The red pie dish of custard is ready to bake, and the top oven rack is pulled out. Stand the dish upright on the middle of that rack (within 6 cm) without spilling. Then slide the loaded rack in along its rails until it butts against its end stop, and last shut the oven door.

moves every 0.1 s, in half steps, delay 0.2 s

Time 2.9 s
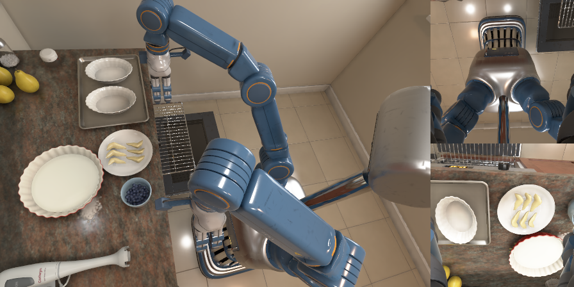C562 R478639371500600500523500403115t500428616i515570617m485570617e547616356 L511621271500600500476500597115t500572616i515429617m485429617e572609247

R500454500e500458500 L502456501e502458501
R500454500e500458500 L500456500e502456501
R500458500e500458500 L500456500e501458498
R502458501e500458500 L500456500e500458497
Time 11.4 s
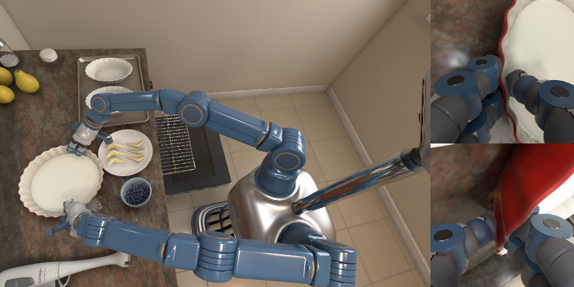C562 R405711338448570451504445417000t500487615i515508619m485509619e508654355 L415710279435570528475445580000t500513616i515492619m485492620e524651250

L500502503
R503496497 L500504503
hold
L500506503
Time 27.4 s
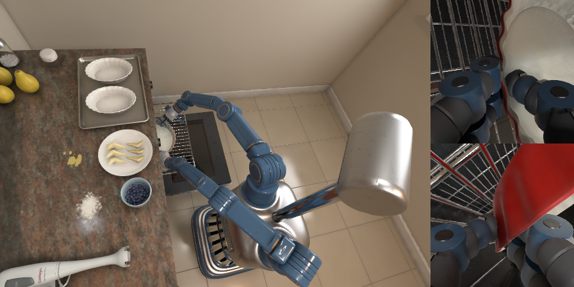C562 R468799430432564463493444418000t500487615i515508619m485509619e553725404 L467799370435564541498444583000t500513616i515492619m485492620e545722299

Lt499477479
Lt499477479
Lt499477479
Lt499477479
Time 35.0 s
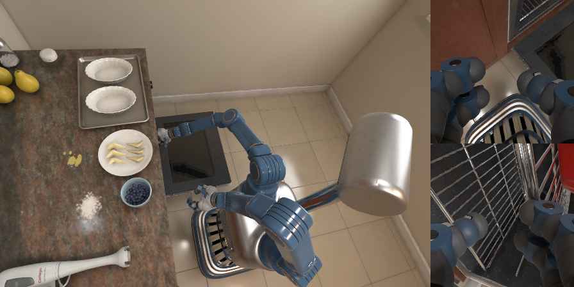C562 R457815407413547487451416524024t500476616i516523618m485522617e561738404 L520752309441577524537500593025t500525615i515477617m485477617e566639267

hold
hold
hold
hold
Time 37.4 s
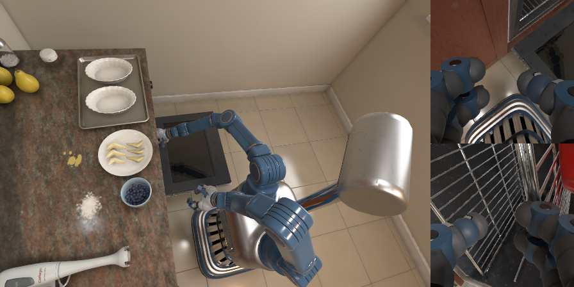C562 R455816407413547487451416524028t500474616i515526618m485524617e559739402 L520752309441577524537500593025t500525615i515477617m485477617e566639267

R562500514t500481500i500522498m500519500
R576502513t500480500m500521500
R588502508t500480500i499511499m500521500
R597504502t500479500i500513500m500521500
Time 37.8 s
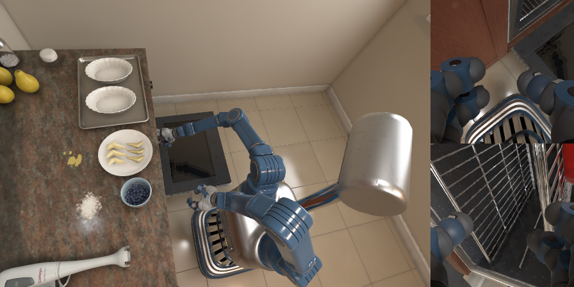C562 R467816409413547487451416524064t500458616i516549617m485540618e571738406 L520752309441577524537500593025t500525615i515477617m485477617e566639267

R600506494501500498500t500480500i500515501m500521500
R601508487t500483500i500516500m500519499
R601510482500500497500t500490500
R599512480e580490493
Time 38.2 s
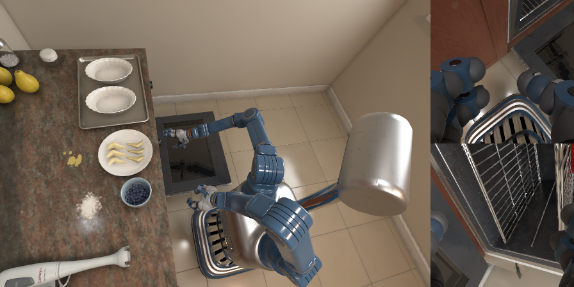C562 R489817408413548488450416524106t500435617i515564618m485564618e592738408 L520752309441577524537500593025t500525615i515477617m485477617e566639267

R598512479500500497500t500497499
R598510479i500501500
R599510478500498497500
R599512478500498497500e553470491
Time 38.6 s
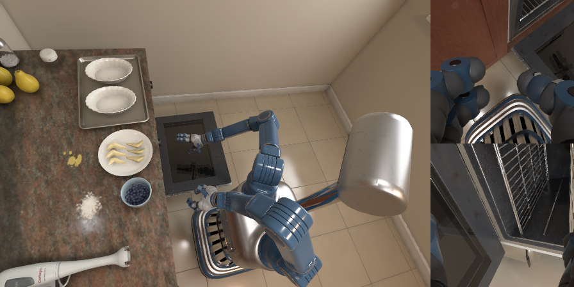C562 R511819403414550488449417524115t500429616i515570617m485571617e611737405 L520752309441577524537500593025t500525615i515477617m485477617e566639267

R598512479e527452505
R598512482500500497500e508448512
R598512485e499450513
R598516488501500498500e502464507
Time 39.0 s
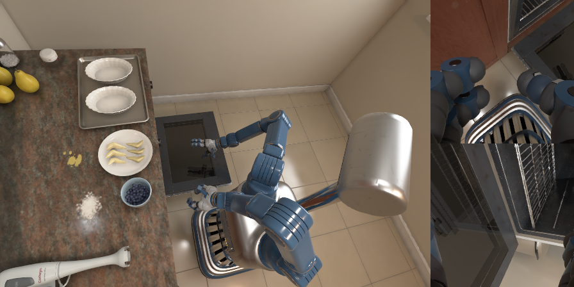C562 R536822398415552488447419523115t500428616i515571617m485571617e619728405 L520752309440577524537500593025t500525615i515477617m485477617e566639267

R597524492e504484501
R598530497500500497500e508500497
R597534505e507508495
R593536509e505518494
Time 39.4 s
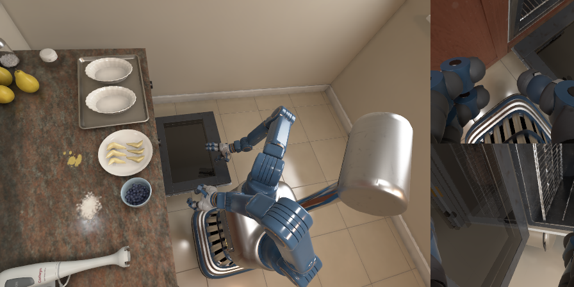C562 R555827397416553488446419523115t500428616i515571617m485571617e621723405 L520752309441577524537500593025t500525615i515477617m485477617e566639267

R591540511e505528491
R589546511
R583556511
R563568510
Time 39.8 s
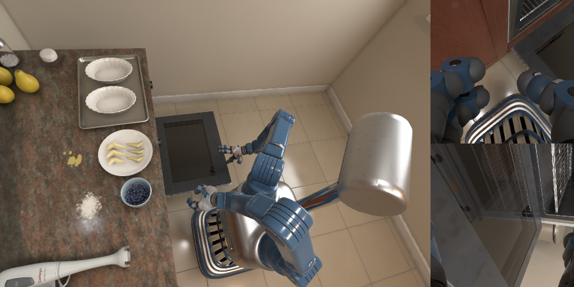C562 R578837399416553488446419523115t500428616i515571617m485571617e622730403 L520752309441577524537500593025t500525615i515477617m485477617e566639267

R536580505500500500500
R513582501
R503572500
R497558500
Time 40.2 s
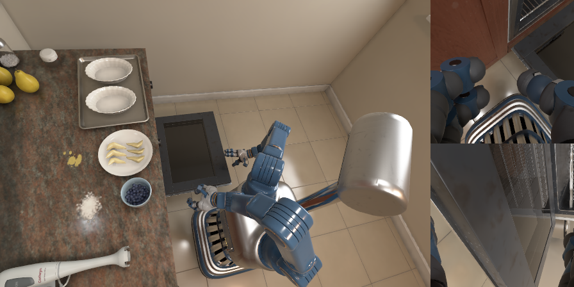C562 R585854400416552488446419523115t500428616i515571617m485571617e622748395 L520752309441577524537500593025t500525615i515477617m485477617e566639267

R497544500
R499528502
R500512500
hold
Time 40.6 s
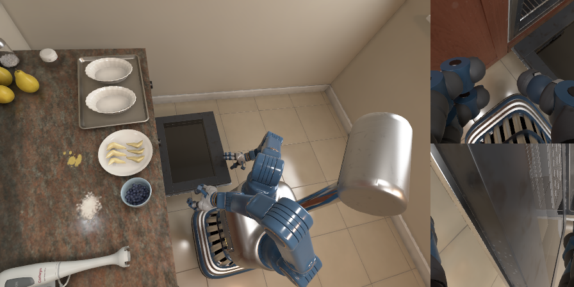C562 R585862400416553488446419523115t500428616i515571617m485571617e618760388 L520752309441577524537500593025t500525615i515477617m485477617e566639267

hold
hold
R483502498
R464502493
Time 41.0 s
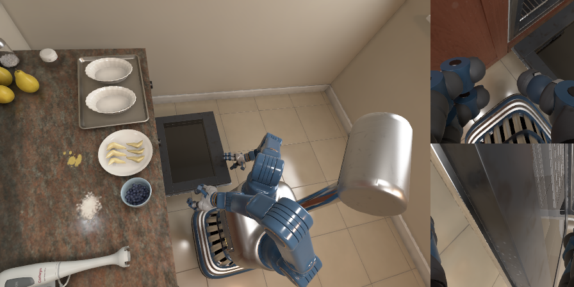C562 R585863400416553488446419523115t500428616i515571617m485571617e618760388 L520752309440577524537500593025t500525615i515477617m485477617e566639267

R452500488
R448496487
R458480490
R467460492e498458533
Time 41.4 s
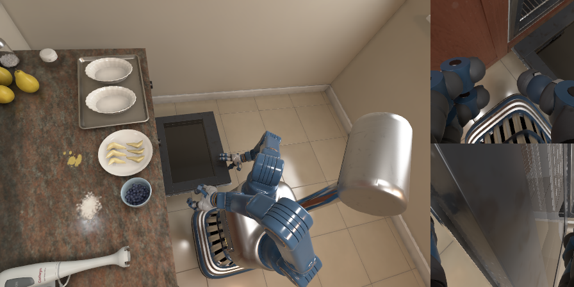C562 R576863398416554488445420523115t500426615i515571617m485571617e616758391 L520752309440577524537500593025t500525615i515477617m485477617e566639267

R470446492t500508504
R474440493496502507500t500512507
R476434497495502509500t500516510
R475426502495502512500t500519511
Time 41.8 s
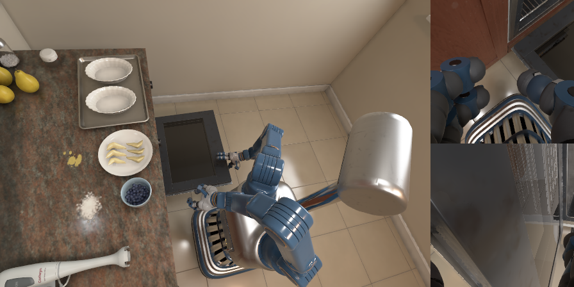C562 R573854398417555488444420521115t500417608i515571617m485571617e617747398 L520752309440577524537500593025t500525615i515477617m485477617e566639267

R471414509494502516500t500522512
R466404515494502519500t500524513
R459396523497502519500t500527513
R453392523499502520500t500528513
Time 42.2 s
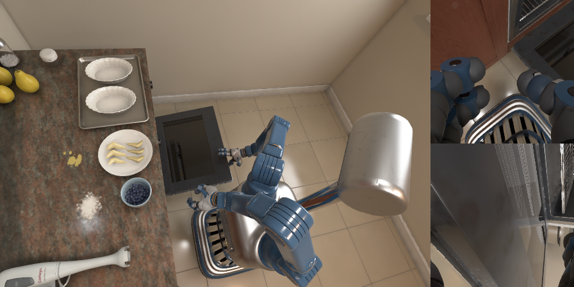C562 R572838399414550487448418524115t500418609i515571617m485571617e620733402 L520752309440577524537500593025t500525615i515477617m485477617e566639267

R448392521499502523500t500529512e484432521
R443394520499502523500t500527511e458434527
R440396520499500523500e448434526
R439398518499500523500e446438522
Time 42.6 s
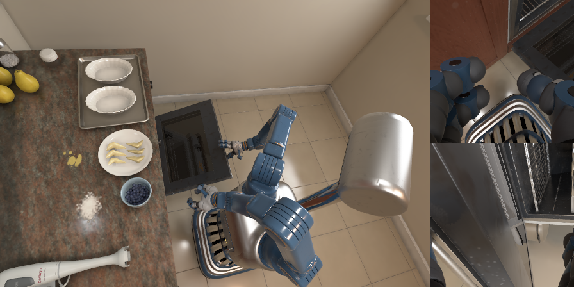C562 R565816402410542487456414526115t500429616i515571617m485571617e617716407 L520752309440577524537500593025t500525615i515477617m485477617e566639267

R439400516500502521500t500515505e460438513
R437400514499502520500t500512504e461436508
R434402514500500518500t500509503e452436506
R432406515500500518500t500509503e455444503
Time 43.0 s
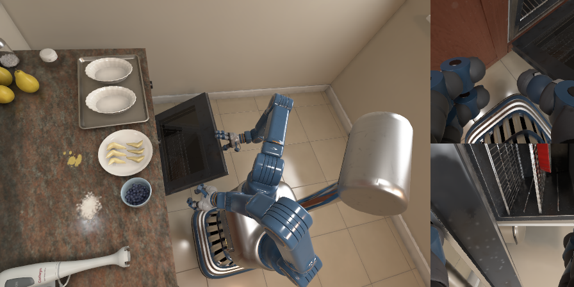C562 R554796405406531487467410527114t500434619i515571617m485571617e608702411 L520752309440577524537500593025t500525615i515477617m485477617e566639267

R429410512500500518500t500509503e467448498
R424412511500500518500t500508503
R420416510499500520500
R414418510499500520500t500511504
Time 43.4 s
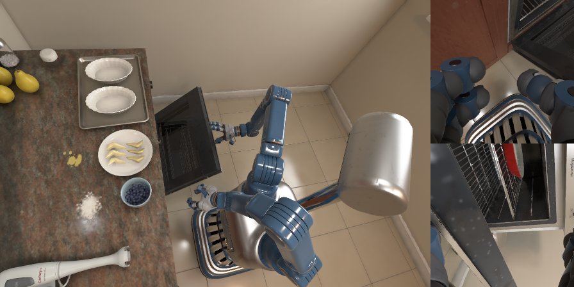C562 R541779407403521486476407528115t500429616i515571617m485571617e600690410 L520752309440577524537500593025t500525615i515477617m485477617e566639267

R410422509499502520500
R408428508499502520500t500512505
R407434506499502520500
R404438507500502521500
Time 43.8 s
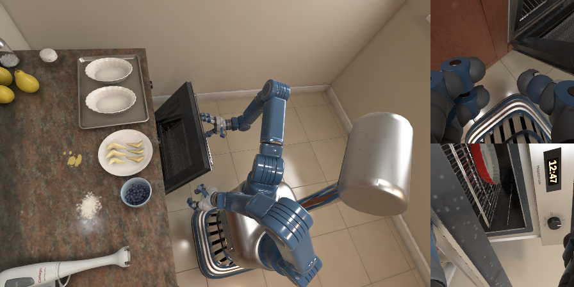C562 R523764408402511486485406530115t500427615i515571617m485571617e593682409 L520752309440577524537500593025t500525615i515477617m485477617e566639267

R400444506500502521500t500513505
R398448504499502520500t500513505
R398454504499502520500t500512505
R401460504499502520500
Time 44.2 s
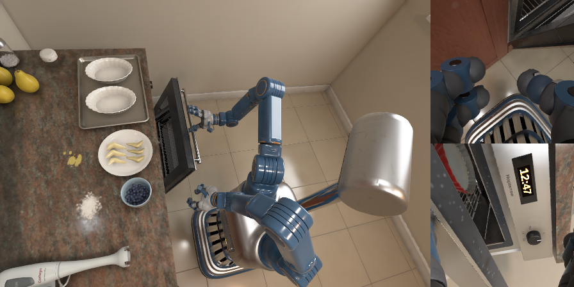C562 R504753409401500486495405531115t500430616i515571617m485571617e584681409 L520752309440577524537500593025t500525615i515477617m485477617e566639267

R408468502498504517500t500508503
R419476501500504516500t500506502e469530505
R435482502499502513500t500503501e475528505
R449488501499502510500t500501500e476524503
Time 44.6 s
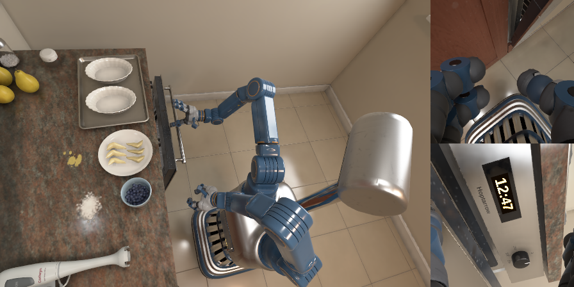C562 R483746409402488487507405532111t500437619i515571617m485571617e576685409 L520752309440577524537500593025t500525615i515477617m485477617e566639267

R457492500499502507500t500496498e477520502
R463494500500500506500t500492497e483518501
R467496501499500504500t500492496
R473496500499500504500t500494497
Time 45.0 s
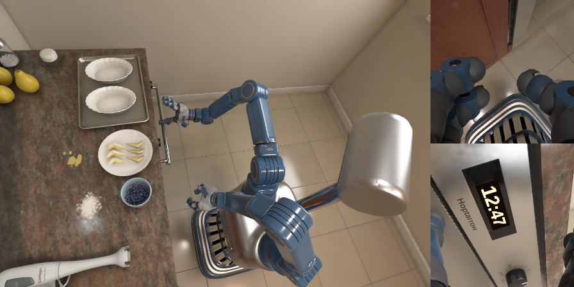C562 R474744410402484487511406532113t500435618i515571617m485571617e571690410 L520752309441577524537500593025t500525615i515477617m485477617e566639267

R484498500
Rt500498499
hold
R502498501
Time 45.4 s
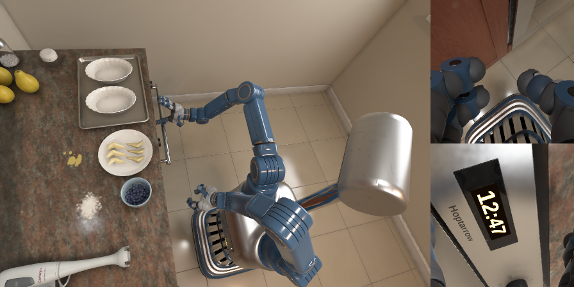C562 R470744409403482487513406533115t500429616i515571617m485571617e569692410 L520752309441577524537500593025t500525615i515477617m485477617e566639267

R506498502
R527496502
R553494506
R576490510
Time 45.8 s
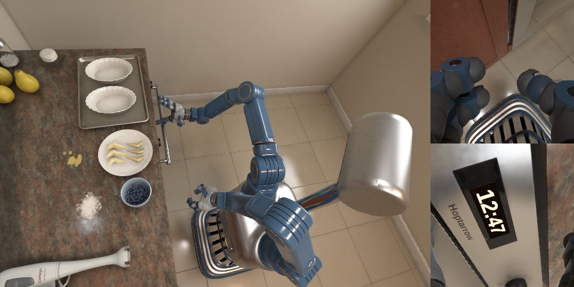C562 R473744410402482487513406532115t500428615i515571617m485571617e571691410 L520752309441577524537500593025t500525615i515477617m485477617e566639267

R589488511
R591490511
R586490508
R570490508
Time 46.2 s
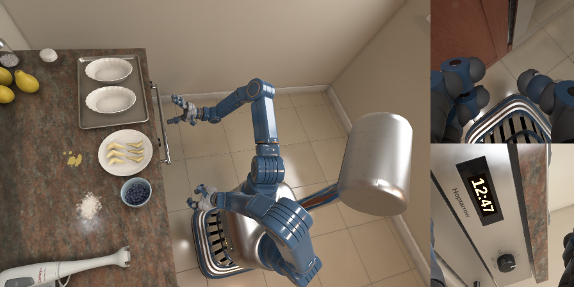C562 R493741412402482488513406532115t500428615i515571617m485571617e581684409 L520752309441577524537500593025t500525615i515477617m485477617e566639267

R553494506
R529498504
hold
hold
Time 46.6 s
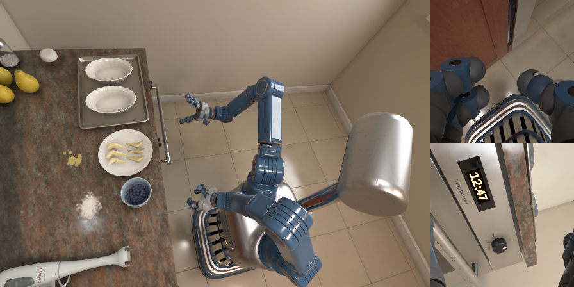C562 R503740413402482487513406532115t500428615i515571617m485571617e586680408 L520752309440577524537500593025t500525615i515477617m485477617e566639267

hold
hold
hold
hold
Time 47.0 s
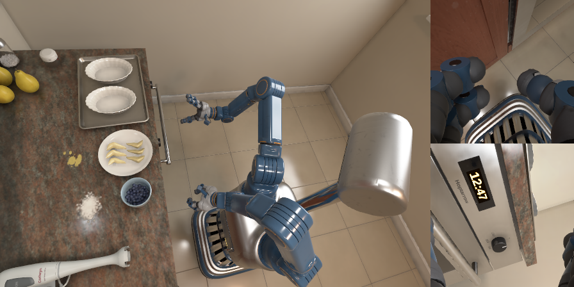C562 R503740413402482487513406532115t500428615i515571617m485571617e586680408 L520752309441577524537500593025t500525615i515477617m485477617e566639267

hold
hold
hold
hold
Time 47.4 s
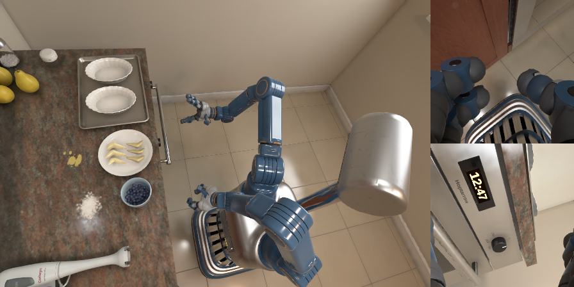C562 R503740413402482487513406532115t500428615i515571617m485571617e586680409 L520752309441577524537500593025t500525615i515477617m485477617e566639267

hold
hold
hold
hold
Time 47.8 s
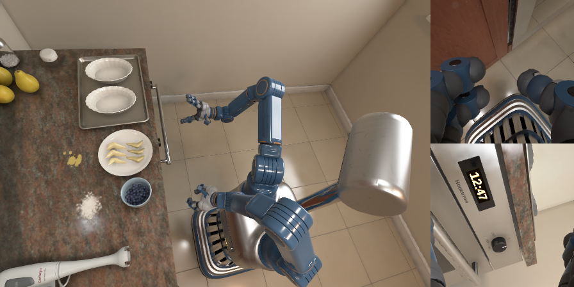C562 R503740413402482487513406532115t500428615i515571617m485571617e586680409 L520752309441577524537500593025t500525615i515477617m485477617e566639267

hold
hold
hold
hold
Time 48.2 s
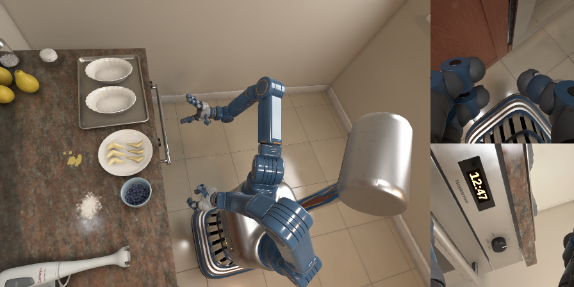C562 R503740413402482487513406532115t500428615i515571617m485571617e586680409 L520752309441577524537500593025t500525615i515477617m485477617e566639267

done
